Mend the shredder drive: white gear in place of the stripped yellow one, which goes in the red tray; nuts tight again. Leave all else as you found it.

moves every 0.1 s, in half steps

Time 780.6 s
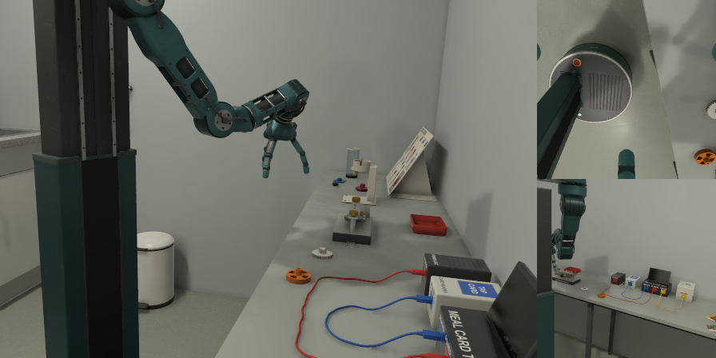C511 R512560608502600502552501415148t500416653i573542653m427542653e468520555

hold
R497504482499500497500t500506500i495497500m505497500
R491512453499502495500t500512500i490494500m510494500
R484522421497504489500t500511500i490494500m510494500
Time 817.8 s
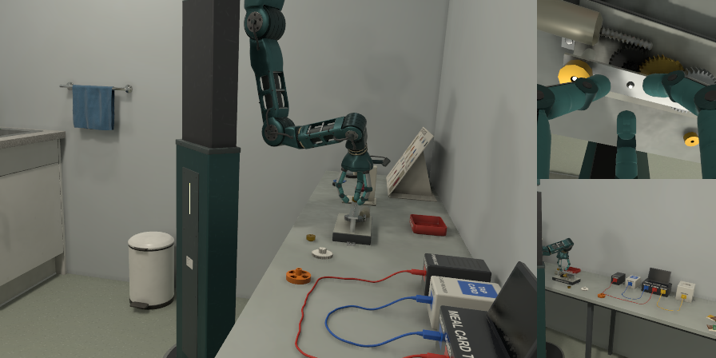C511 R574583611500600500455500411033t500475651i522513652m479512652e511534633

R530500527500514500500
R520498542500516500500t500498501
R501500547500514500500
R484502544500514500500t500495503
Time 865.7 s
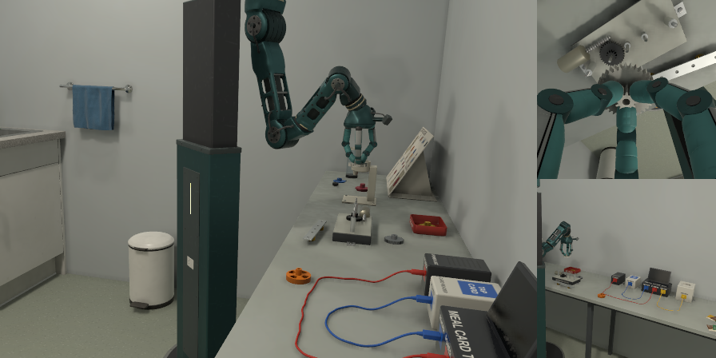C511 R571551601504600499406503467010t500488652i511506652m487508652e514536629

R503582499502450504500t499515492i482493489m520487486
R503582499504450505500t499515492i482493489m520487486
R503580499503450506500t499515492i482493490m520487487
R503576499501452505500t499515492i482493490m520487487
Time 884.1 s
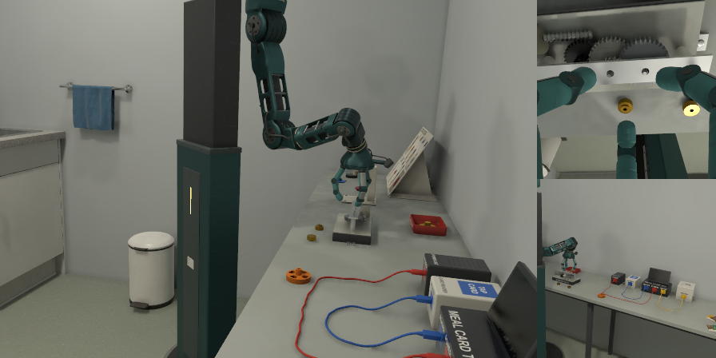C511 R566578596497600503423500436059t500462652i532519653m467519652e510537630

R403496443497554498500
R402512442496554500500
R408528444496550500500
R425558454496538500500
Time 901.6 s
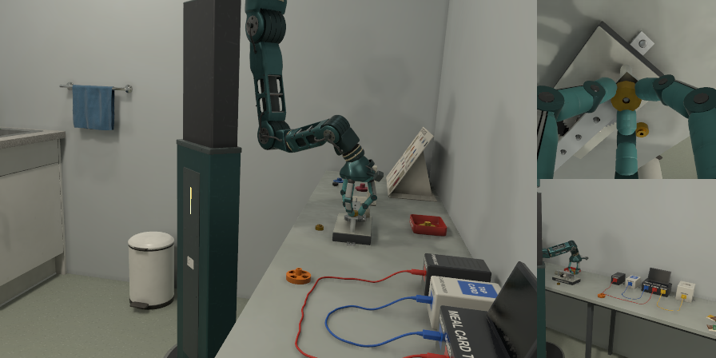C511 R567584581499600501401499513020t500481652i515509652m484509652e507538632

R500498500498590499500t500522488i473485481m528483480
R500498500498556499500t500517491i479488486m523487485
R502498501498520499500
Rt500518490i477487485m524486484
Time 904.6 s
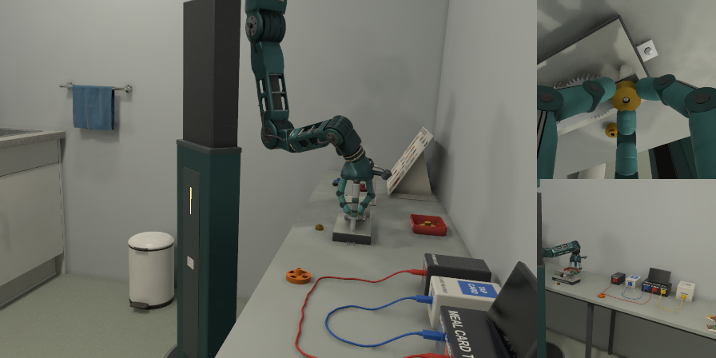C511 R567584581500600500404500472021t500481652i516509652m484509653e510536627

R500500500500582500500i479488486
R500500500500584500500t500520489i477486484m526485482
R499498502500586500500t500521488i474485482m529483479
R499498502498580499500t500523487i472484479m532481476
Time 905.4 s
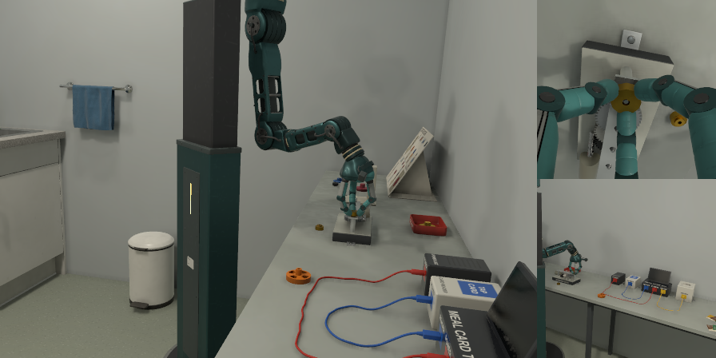C511 R567584580500600500415500552018t500483651i514508651m483510652e505538635

Rt500517491i478488486m525485484
R501496503t500506497i492496496m509495496
Rt500499500i501500500m500500501
Rt500499500m499500500
R501494503t500498500i501501500
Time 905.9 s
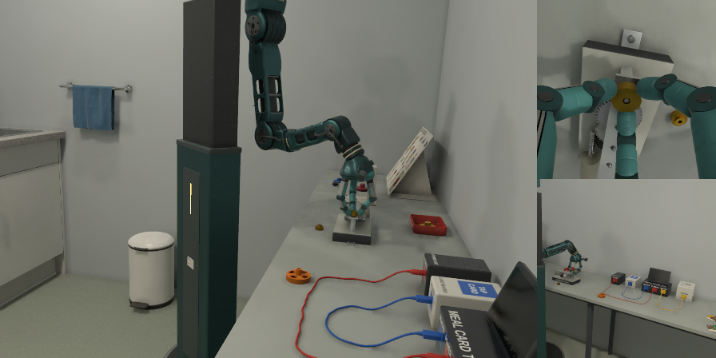C511 R567583580500600500415500553023t500481651i517510652m481511653e506538635

R500476504t500498500i501501500m499501499
R496462507500494500500t500494500i504502499m495503499
R483472518499472502500t500491501i508505500m493504500
R471488529501454503500
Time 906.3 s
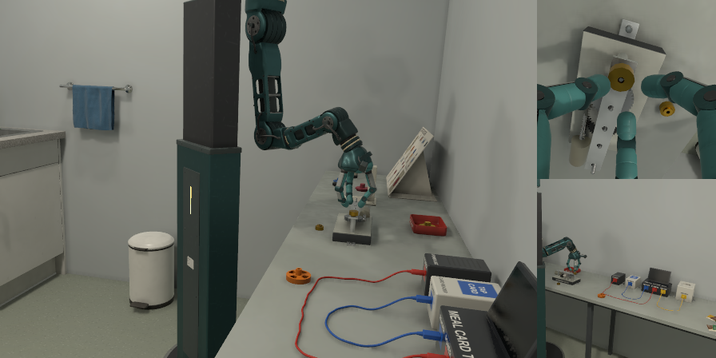C511 R565577583499600500409500541036t500474652i522513651m476514653e505538636

R465498535502446501500i505503501
R464500537501444498500t500498500
R464502537501444498500
R464506537500444500500t500499500
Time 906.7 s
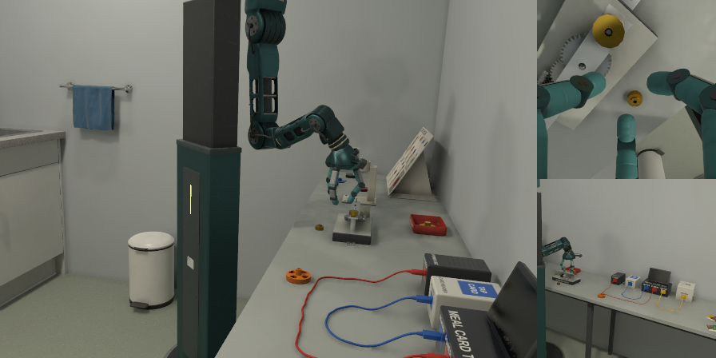C511 R557577591500600500400500500042t500471652i525515652m475515653e500539640

R463516539502444501500
R461530540502446501500
R462558538500454500500
R464582537500466500500
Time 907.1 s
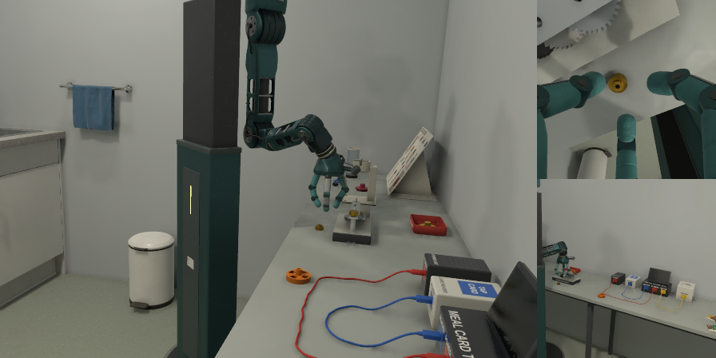C511 R549587600500600500407500463042t500470652i525515652m474515653e495539646

R474580529500480500500
R484564516500490500500
R494536506
hold
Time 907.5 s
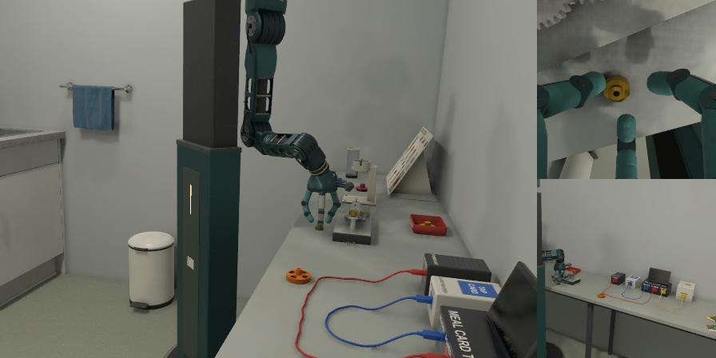C511 R546598603500600500410500457042t500470652i525515652m474515653e493538650

R500500500
hold
R500502500
R501510498
R501520498
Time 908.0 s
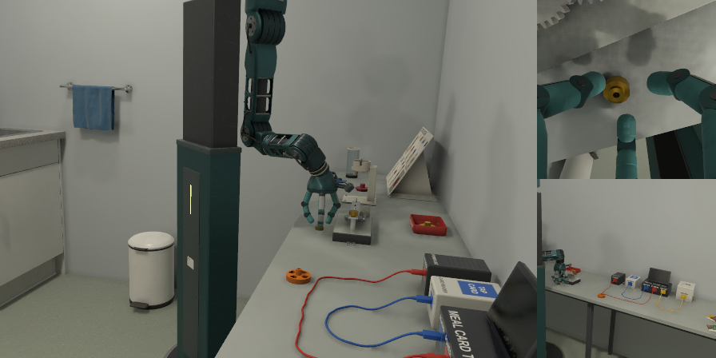C511 R546599603500600500410500457042t500470652i525515652m474515653e493539650

R501524498
R500520500
R500512500
hold
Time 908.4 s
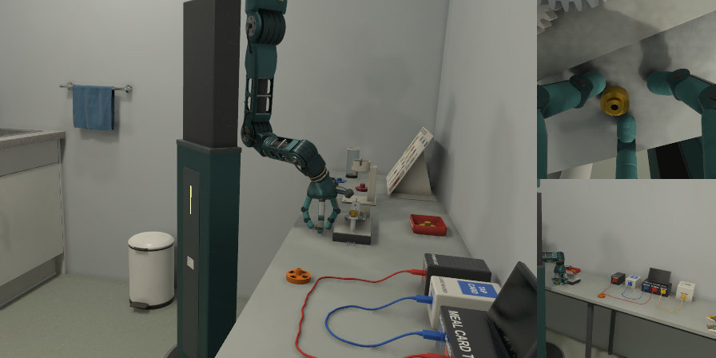C511 R546603603500600500410500457042t500470652i525515652m474515652e493539650

R500502500499500502500
hold
R500502500500500500500
Rt500502500i498499500m502499500
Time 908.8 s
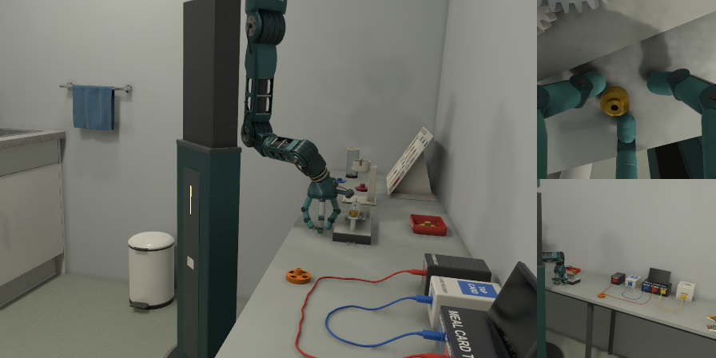C511 R546603603500600500410500457042t500471652i525515652m474515652e493539650

Rt500508500i493496500m507496500
Rt500511500i490494500m510494500
Ri493496500m507496500
Rt500504498i494497497m506496497
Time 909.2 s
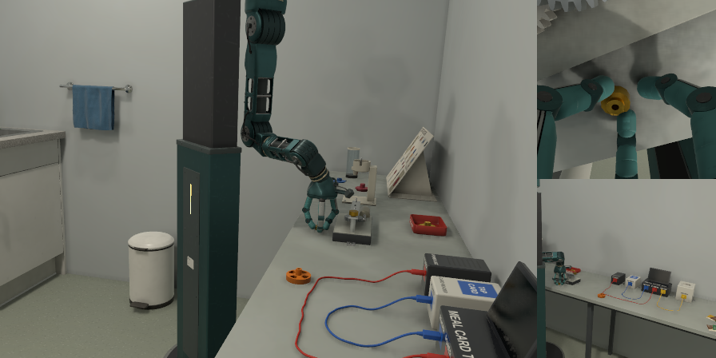C511 R546603603500600500410500457026t500479653i517510652m480511653e493539650

R500504500t500507496i491495495m512493494
Rt500511494i488493492m516491491
Ri491495495
R500500500t500512495i494496497m516491492
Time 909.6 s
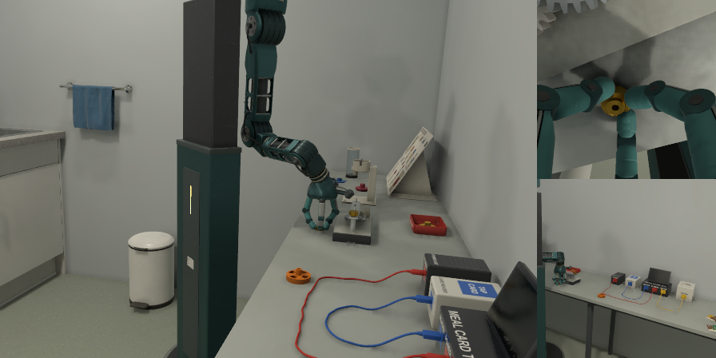C511 R546604603500600500410500457016t500479651i506504645m482511651e493539650

R500490500i498499500
R500480500
R500474500
R499476502
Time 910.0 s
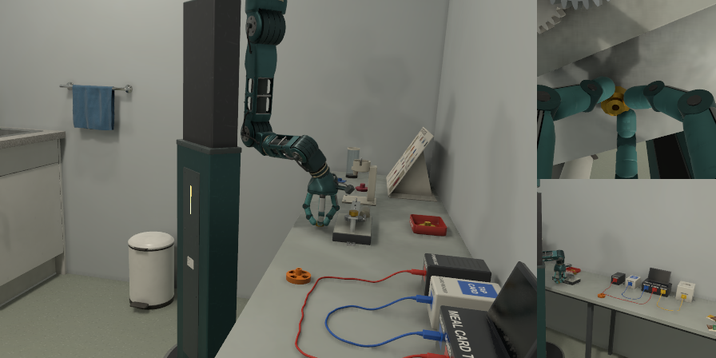C511 R546599603500600500410500457016t500479652i506503646m482511651e493539650

R499484502
hold
hold
hold
Ri498498499m515491493
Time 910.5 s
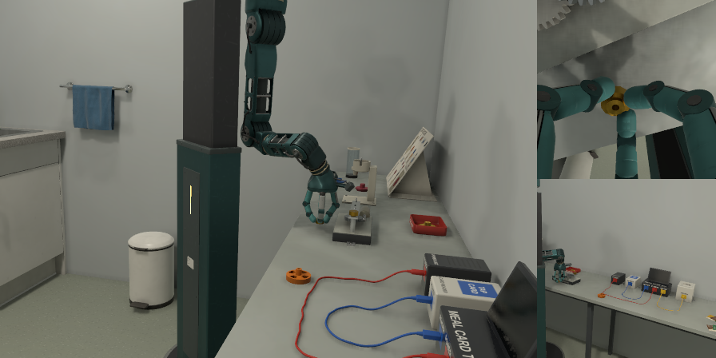C511 R546598603500600500410500457016t500479652i506503646m482511652e493539650

hold
R500494496496496500500
R499488490488492500500
R494484483486494501500
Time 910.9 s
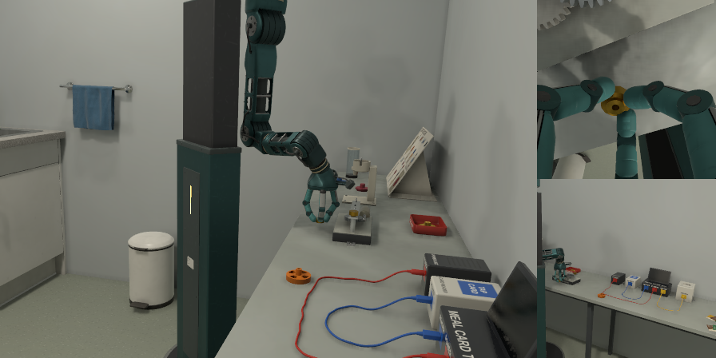C511 R545597601500600494411497454016t500479652i506503646m482511652e492538651

R492484474484498500500i498498498m515490492
R491484464478500501500m515490492
R489486456475500504500m515490492
R488486449470500503500m515490492
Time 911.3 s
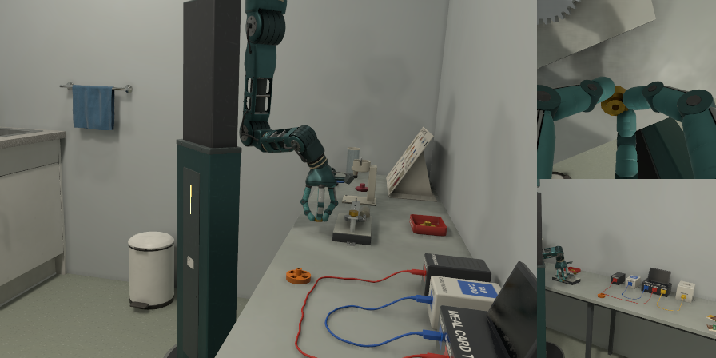C511 R543593592498597478412488455015t500479652i505503645m482511652e492538652

R486488445467500501500m515490492
R484490440464500502500i499499499m515489492
R482492436460500505500i499499499m514489492
R483494434459500504500i499499499m514489492
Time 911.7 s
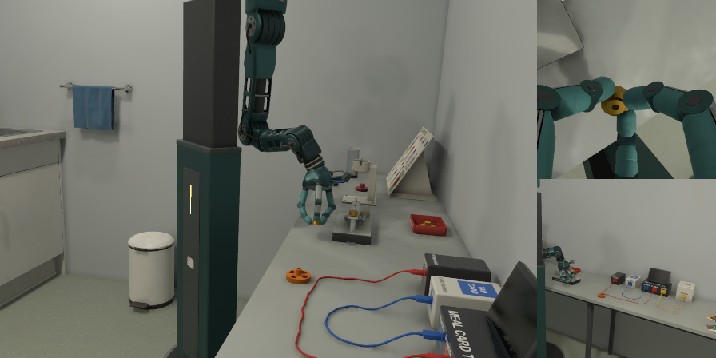C511 R540591578496587452412474460015t500479652i505503645m482511652e490538654

R483498434459500504500i499499499m514489492
R485502435457500503500m514489492
R485506438457500503500m514489492
R485508443459500504500i499499500m514489492
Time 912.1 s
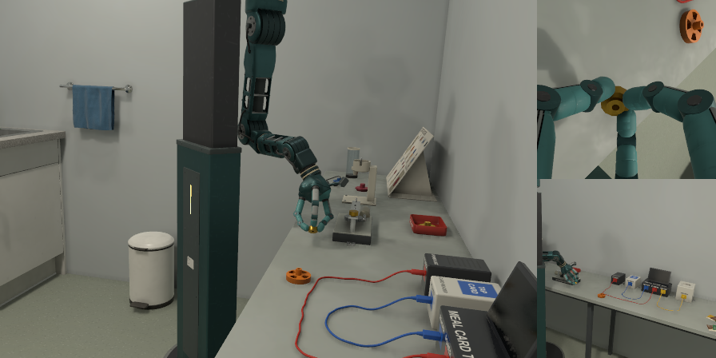C511 R536591563495568427413461470015t500479652i505503645m482511652e489538656

R485512447459500504500i499499500m514489492
R486516452461500503500i499499500m514488492
R489520459466500503500i499499499m514488492
R493520468468500502500i499498499m514488492
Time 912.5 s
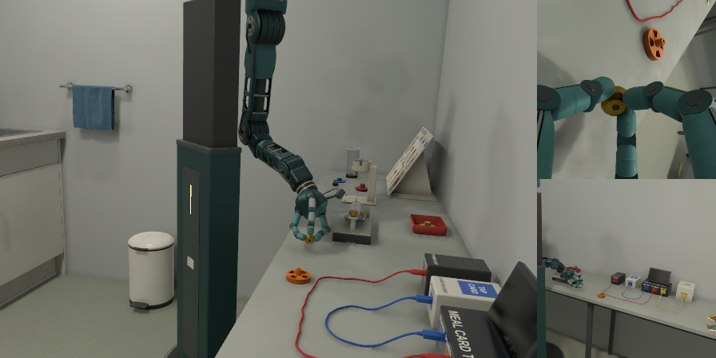C511 R533594553493545411414452483015t500479652i505503645m482511652e490538655

R494520478473500503500m514488492
R495520488478500501500m514488492
R499520495483500502500m514488492
R499518497488500500500m514488492
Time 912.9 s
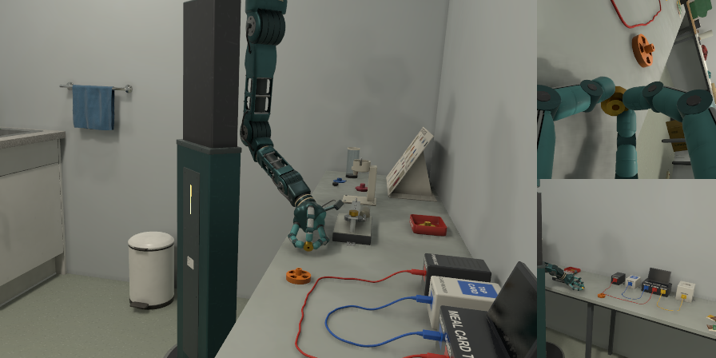C511 R533598550493530405415449490015t500479652i505503645m482511652e492538652

R500514500493500500500m514487492
R499508502i499498499m513487492
Ri499498499m513487492
Ri499499499m513487492
Ri499499499m513487492
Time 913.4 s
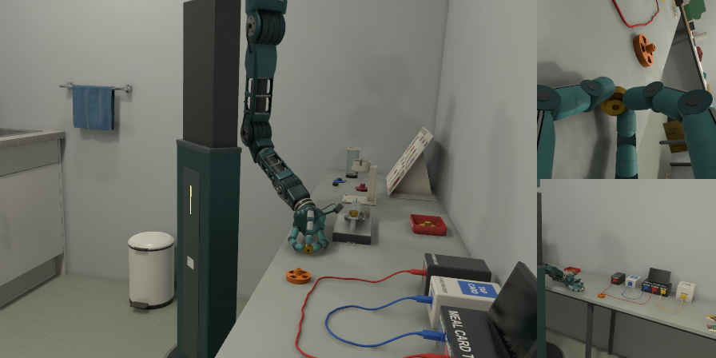C511 R533599550493528404415449491015t500479652i505503645m482511652e492538651

Ri499499500m513487492
R500502500499500497500i500499500m513487492
R500504500496500495500i499499500m513487492
R500506500i499499499m513487492
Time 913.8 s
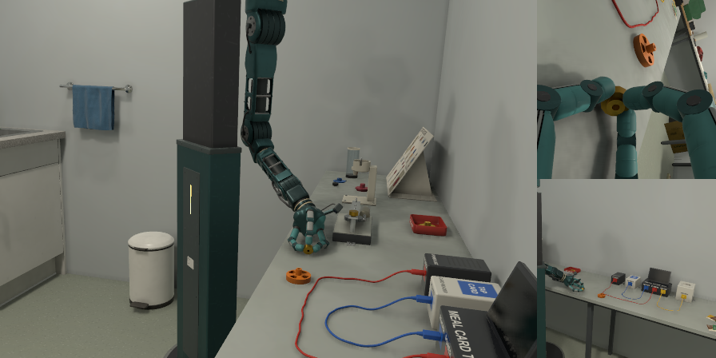C511 R533600550493527404414450492015t500479652i505503646m482511652e493538651

R500506500497502498500i499499499m513487492
Rt499512495i500499499m513487492
Rt499512495i500499500m513487492
Rt499512495i500499500m513486492
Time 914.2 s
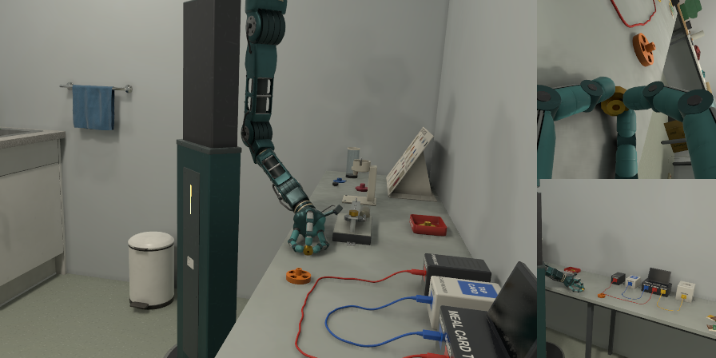C511 R533600550492526404413451494015t500480652i505503645m482511652e493538650

Ri500499500m513486492
Rt500511495i504503501
Ri504502500
hold
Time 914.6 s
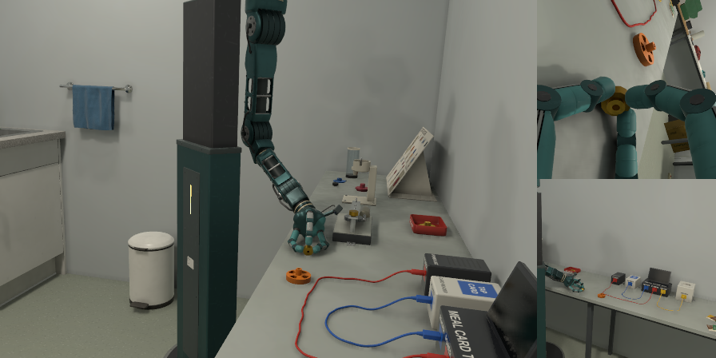C511 R533600550492526404413451494017t500480652i508505646m482511652e493539650

Ri504502500
Ri504502500
hold
Ri504502499
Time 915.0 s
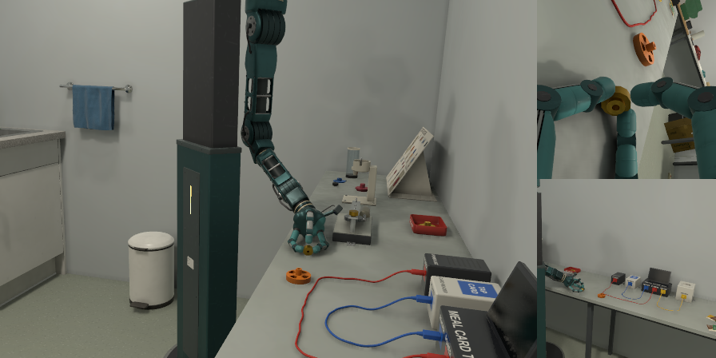C511 R533600550492526404413451494020t500480652i512507646m482511652e493539650

hold
hold
hold
Rt500508496i504502501m512493494
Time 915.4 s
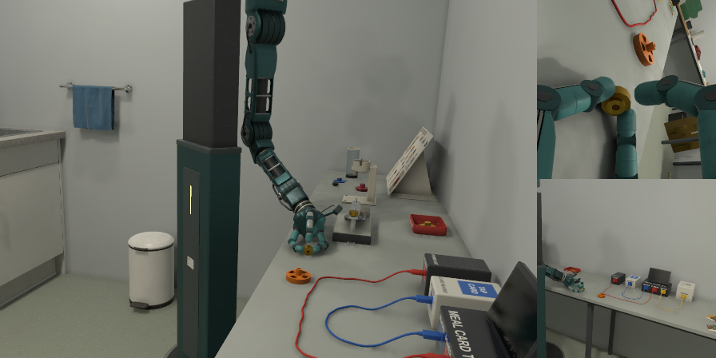C511 R533600550492526404413451494022t500480652i515508645m482511652e493539650

Rt500503499i501501501m504498499
Rt500499500i499500500m499500500
Rt500499500i499499500
Rt500498500i501500500m499501500
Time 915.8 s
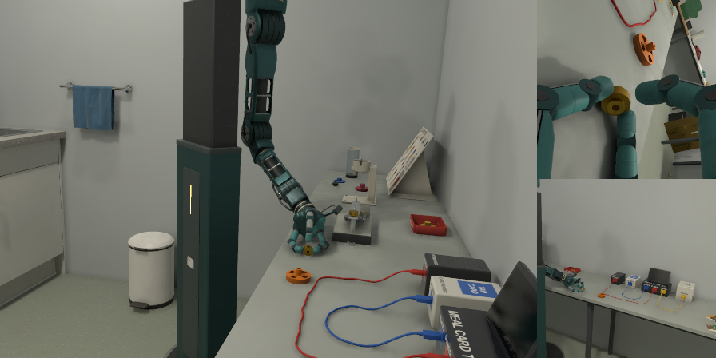C511 R533600550492526404413451494025t500478652i515509645m480512652e493539650

Rt500498500i502501500m499501500
R500500500t500496500i503502500m497502500
Rt500497500i501500500
Rt500496500i501501502m496502500
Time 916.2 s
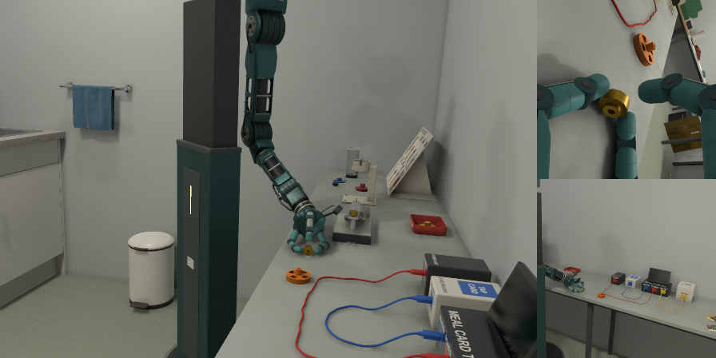C511 R533600550492526404413451494031t500474652i518510645m478513652e493539650

Ri500500502
Ri499499501m497502500
R500500500m497502500
hold
Rm497502500
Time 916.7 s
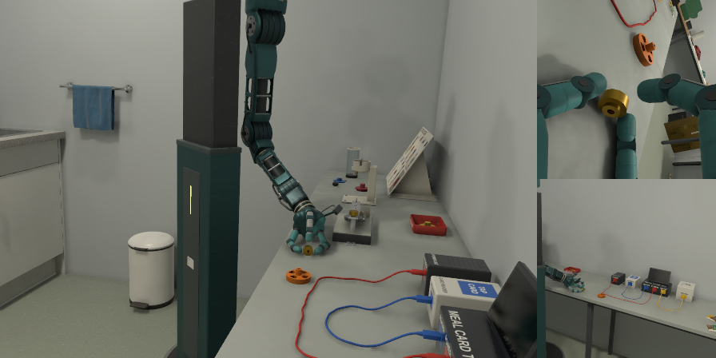C511 R532600550492526404413451494033t500472652i517510647m476514652e493538650

R500498500
R502498501504498498500m496502500
R503498499509500496500m497502501
R502498497520500498500
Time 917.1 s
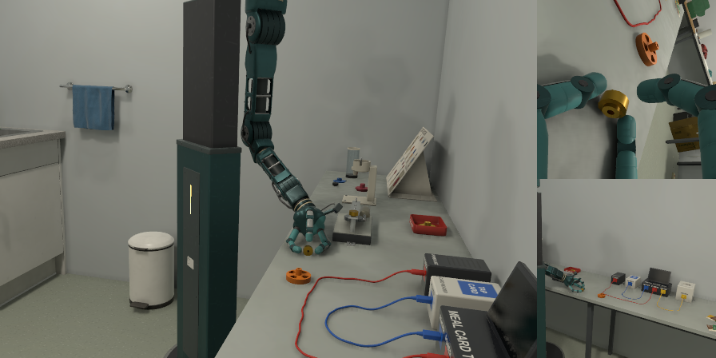C511 R533600550493531405413452491035t500472652i517510647m474515652e493538651

R500496496529500498500
R499496495539500497500
R499496490546500497500t500499500i504502503m501499500
R500494488553500496500i506504504
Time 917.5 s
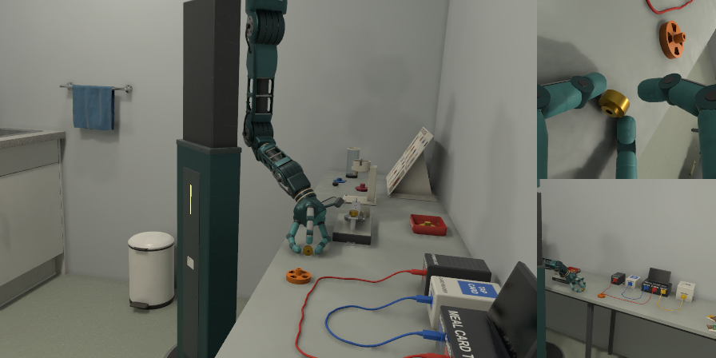C511 R532600549494559419412459477037t500471652i518511648m473516652e494539650

R499496490558500497500i507504504
R502500489562500497500t500499501i505503503
R502502489565500496500i504502502
R500504488563500495500
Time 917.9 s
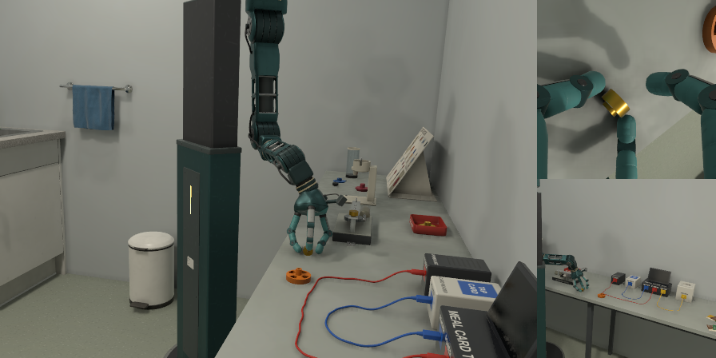C511 R532601547496589454411476462042t500470653i525514652m474515652e500538634

R499504490561500494500
R501504491558500497500
R500504493550500497500
R500504496541500496500
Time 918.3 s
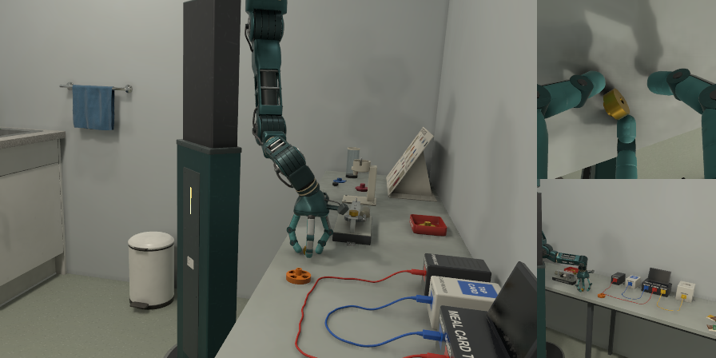C511 R532602547499600492410496456043t500470653i525515652m474515652e504532609

R500504496534500497500
R501502498524500498500
R500502500514500499500
R500502500507500500500
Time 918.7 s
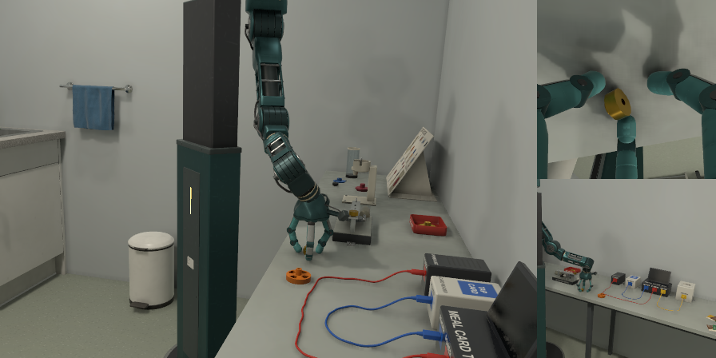C511 R532603547500600509410504456043t500470653i525515652m474515652e506524596

hold
hold
R498500499500494500500
R497500498500490500500
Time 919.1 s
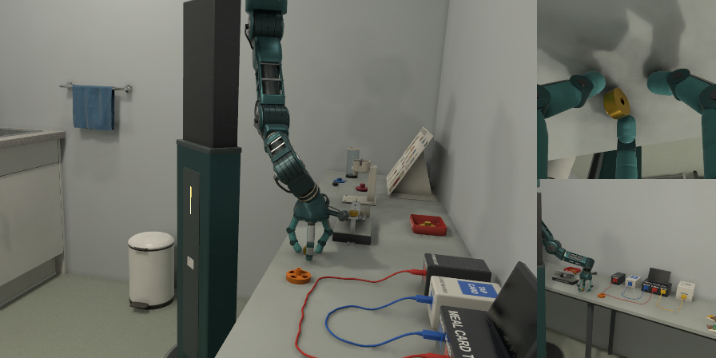C511 R532603547500600509411504454043t500470653i525515652m474515652e506523594

R498500499500492500500i501501501
hold
hold
R500502500t500504501m504498501
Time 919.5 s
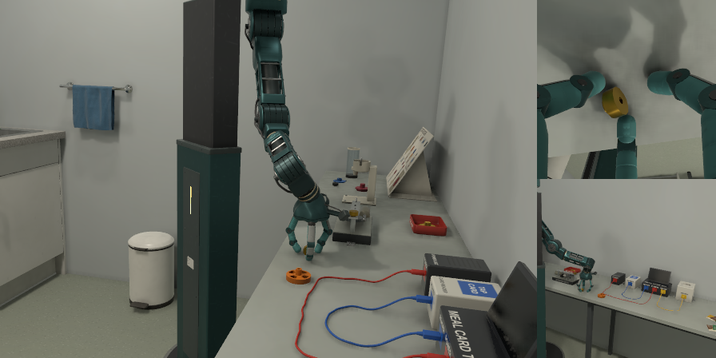C511 R532603546500600509413504452043t500470653i525515653m474515652e506522594

Rt500504502
Rt500504501
Rt500505501m504498501
Rt500507500m504498501
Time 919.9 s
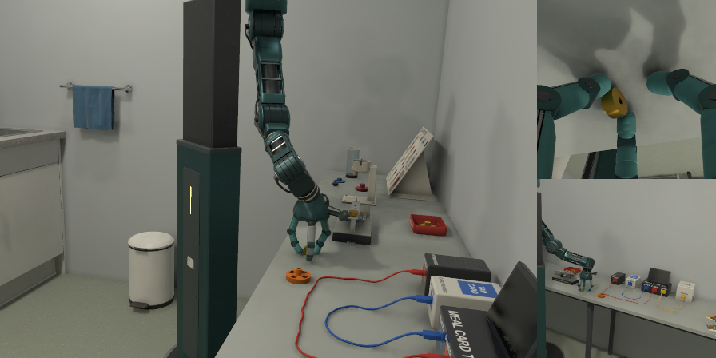C511 R532603546500600509413504452035t500476655i525514652m478512654e506522593

Rt500507499
Rt500509498m504498500
Rt500509497m504498500
Rt500509497m504498500
